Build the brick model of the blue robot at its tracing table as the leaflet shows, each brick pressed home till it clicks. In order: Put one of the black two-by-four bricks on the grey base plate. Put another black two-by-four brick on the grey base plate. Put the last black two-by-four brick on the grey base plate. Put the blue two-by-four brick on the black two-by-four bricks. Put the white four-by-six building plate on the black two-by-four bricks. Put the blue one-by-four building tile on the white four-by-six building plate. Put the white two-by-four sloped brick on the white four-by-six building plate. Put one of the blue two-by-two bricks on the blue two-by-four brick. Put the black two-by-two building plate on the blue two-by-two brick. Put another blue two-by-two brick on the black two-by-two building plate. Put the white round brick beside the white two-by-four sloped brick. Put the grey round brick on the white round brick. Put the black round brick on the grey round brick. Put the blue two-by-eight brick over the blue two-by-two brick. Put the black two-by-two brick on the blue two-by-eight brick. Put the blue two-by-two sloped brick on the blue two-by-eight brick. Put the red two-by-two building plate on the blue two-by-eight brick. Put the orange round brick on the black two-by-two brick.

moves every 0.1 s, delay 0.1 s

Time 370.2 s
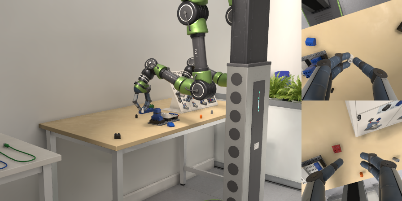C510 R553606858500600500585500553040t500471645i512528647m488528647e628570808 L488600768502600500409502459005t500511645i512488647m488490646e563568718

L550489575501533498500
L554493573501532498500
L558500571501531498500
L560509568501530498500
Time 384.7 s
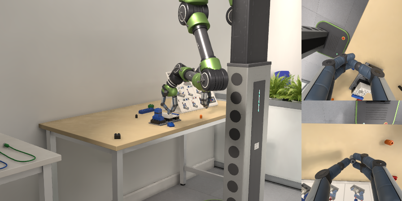C510 R586613860500600500447500415005t500488645i512511647m488508646e647566796 L524606765500600500408500539000t500499639i512499645m488498644e569551677

R438480455498464501500 Lt500505503i500497502m500497502
R436481454498465501500 Lt500506503i500496502m500496502
R434483452498466501500
R433484451498468501500 Lt500505502
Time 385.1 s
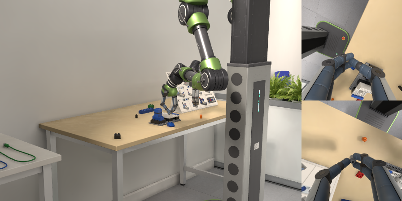C510 R567607846500600499482499402005t500488645i512511647m488508646e644568805 L524606765500600500408500539000t500503641i512496647m488495646e569551677

R432486450498470500500
R431488450497472500500 Lt500502501
R430492449497474500500 Lt500491495i500508496m500508496
R431499450497477500500 Lt500480489i500516491m500516492
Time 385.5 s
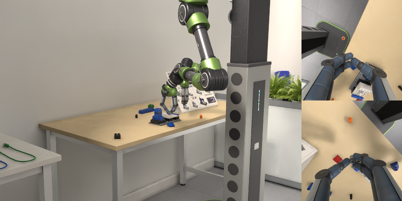C510 R548603833501600497509497400005t500488645i512511647m488508646e634569809 L524606765500600500408500539000t500506643i512495647m488494646e569551677

R435507453498480501500 Lt500476485i500520488m500519489
R450517464498486501500 Lt500484491i500514492m500513493
R467524476499491501500i500493497 Lt500493497i500508497m500507497
R483521487 Lt500499500i500503500m500502500
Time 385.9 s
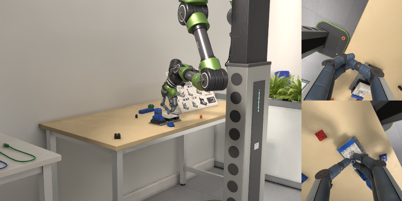C510 R529606820502600496529496404005t500488645i512511647m488508646e618570810 L524606765500600500408500539000t500499639i512499644m488498644e569551677

Lt500505503i500498502m500497502
Lt500506502i500497501m500496501
hold
Lm500497501
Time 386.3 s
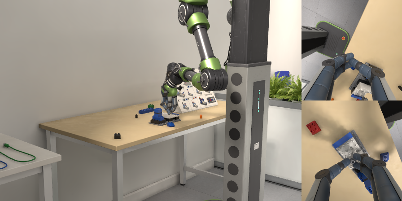C510 R526610818501600496531496405005t500488645i512511647m488508646e616569810 L524606765500600500408500539000t500503641i512496646m488495646e569551677

hold
R501500500 Lt500502501m500499500
R504500499501500500500 Lt500497499i500503499m500504498
R507500497 Lt500487493i500512494m500513494
R508500497502500500500 Lt500478486i500519489m500520490
